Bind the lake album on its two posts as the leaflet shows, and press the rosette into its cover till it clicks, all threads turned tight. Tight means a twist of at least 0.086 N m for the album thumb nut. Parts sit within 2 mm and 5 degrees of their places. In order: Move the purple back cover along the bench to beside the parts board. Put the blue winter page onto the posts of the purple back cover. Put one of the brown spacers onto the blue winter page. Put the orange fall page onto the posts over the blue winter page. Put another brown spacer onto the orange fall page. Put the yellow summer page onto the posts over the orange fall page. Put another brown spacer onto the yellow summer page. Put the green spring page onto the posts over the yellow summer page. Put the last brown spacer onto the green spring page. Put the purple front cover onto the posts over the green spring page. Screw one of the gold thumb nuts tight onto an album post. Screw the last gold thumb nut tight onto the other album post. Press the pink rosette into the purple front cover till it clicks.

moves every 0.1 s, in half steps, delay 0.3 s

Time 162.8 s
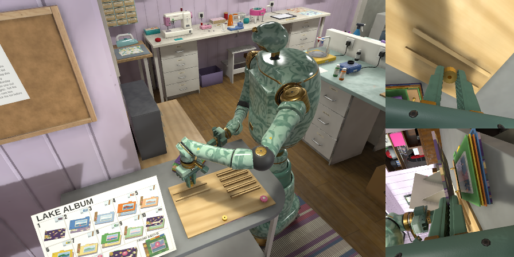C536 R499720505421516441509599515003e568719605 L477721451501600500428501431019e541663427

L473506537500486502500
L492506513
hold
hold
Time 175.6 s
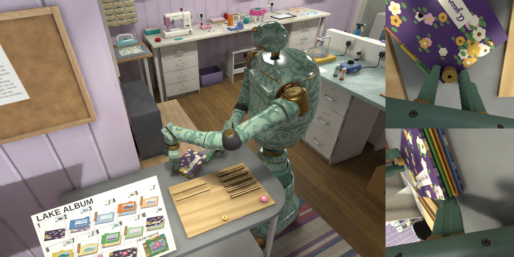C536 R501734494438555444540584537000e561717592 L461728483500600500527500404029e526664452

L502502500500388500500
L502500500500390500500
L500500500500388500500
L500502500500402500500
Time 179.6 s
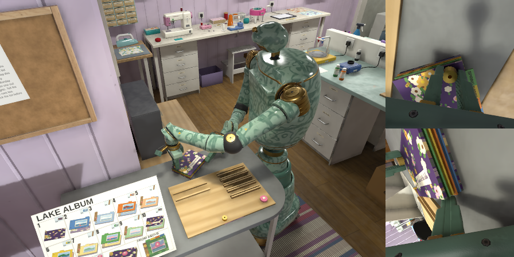C536 R501734494438555444540584537000e561717592 L461728483500600500476500597020e527670454

L502502502502610502500
L500502500502598502500
L500500500500572500500
L500500500500542500500
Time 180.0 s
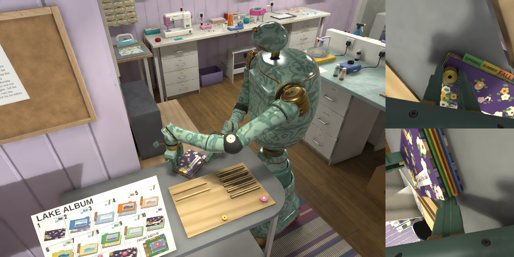C536 R501734494438555444540584537000e561717592 L461728483500600500555500584020e527671454

hold
hold
L502500500500500500500
hold
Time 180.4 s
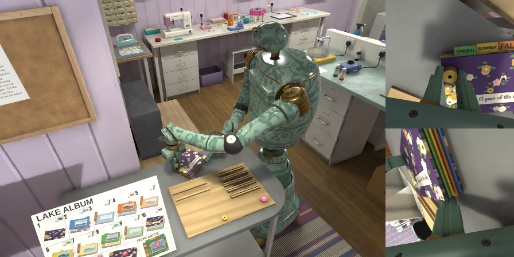C536 R501734494438555444540584537000e561717592 L461728483500600500581500559020e527671454

L502502500500500500510
L500500500500500500509
hold
hold
L502502500500476500500
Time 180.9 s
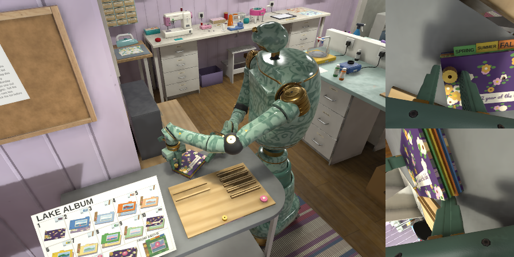C536 R501734494438554444540584537000e561717592 L461728483500600500581500559029e528671454

L502502500500432500500
L500502500500400500500
L500502500500388500500
L500502500500388498500
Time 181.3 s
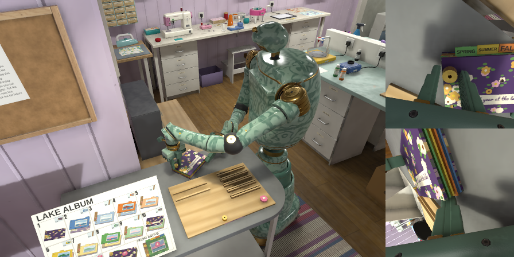C536 R501734494438555444540584537000e561717592 L462728483500600500566500575029e528671454

L502502500500390498500
L502502500498390500500
L500502500498388500500
L500502500500388500500e494488497
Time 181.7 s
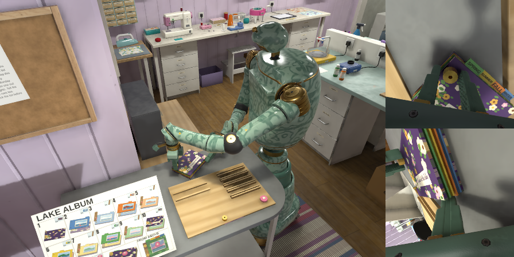C536 R501734494438555444540584537000e561717592 L461728483500600501499499600029e527670454

L502502500500388500500
L500500500500388500500
L500500500500388498500
L500502500500390498500
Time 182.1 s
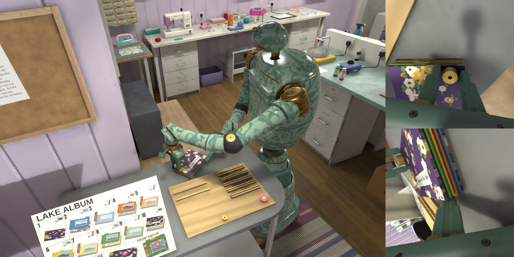C536 R501734494438554444540584537000e561717592 L461728483500600500419500559029e527669453

L502502500500390500500
L502502500500388500500
L500500500500388498500
L500502500500388498500e494484499
